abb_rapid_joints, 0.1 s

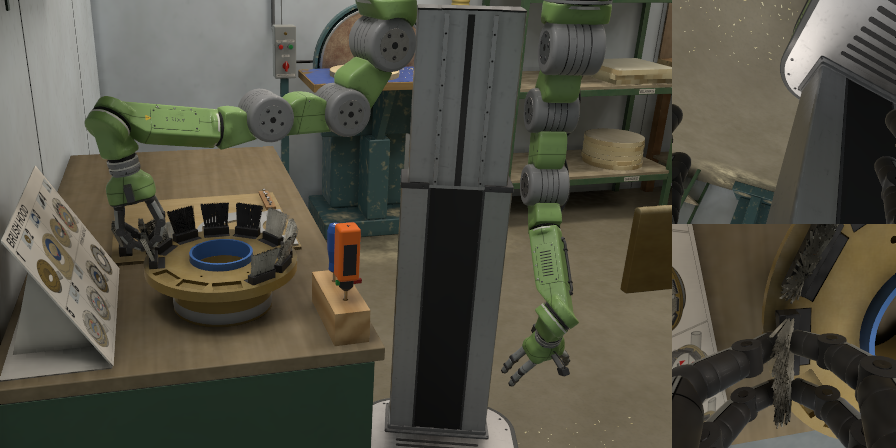R joints 59 35 44 21 128 141 -41, 359 -647 996, -5 17 -98, -31 93 18, 1, tips 18 -8 145, 18 10 145, -18 10 145, -18 -8 145. L joints 7 -26 21 51 148 93 -97, 88 216 594, -53 0 -85, 36 -90 -23, 126, tips 18 74 147, 18 -74 147, -18 -74 147, -18 74 147. Torso joints 780. Base. Camera 1659 -150 1577, -92 -8 -37, -9 100 2
T_ROB_R: MoveAbsJ [59.5,34.6,43.9,20.8,128.4,140.6,-41.4], vmax, fine, tool0;
T_ROB_R: g_MoveTo 1.4;
T_ROB_R: Set_thumb [18.2,-7.6,145.2];
T_ROB_R: Set_index [18.4,9.8,145.4];
T_ROB_R: Set_middle [-18.4,9.5,145.5];
T_ROB_R: Set_ring [-18.4,-8.1,144.9];
T_ROB_L: MoveAbsJ [6.9,-26.3,21.1,51.4,148.1,93.4,-97.4], vmax, fine, tool0;
T_ROB_L: g_MoveTo 126.1;
T_ROB_L: Set_thumb [18.4,74.0,146.6];
T_ROB_L: Set_index [18.4,-74.1,146.5];
T_ROB_L: Set_middle [-18.4,-74.1,146.5];
T_ROB_L: Set_ring [-18.4,74.1,146.5];
Set_torso [779.6];
Set_base [0.0,0.0,0.0];

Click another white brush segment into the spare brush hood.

T_ROB_R: MoveAbsJ [59.6,32.9,47.3,20.0,126.8,142.8,-43.1], vmax, fine, tool0;
T_ROB_R: g_MoveTo 0.0;
T_ROB_R: Set_thumb [18.2,21.4,127.2];
T_ROB_R: Set_index [18.4,-31.2,116.3];
T_ROB_R: Set_middle [-18.4,-30.5,116.4];
T_ROB_R: Set_ring [-18.4,31.0,116.9];
T_ROB_L: MoveAbsJ [7.1,-26.6,21.3,51.7,148.0,93.6,-97.7], vmax, fine, tool0;
Set_base [0.1,0.0,0.0];
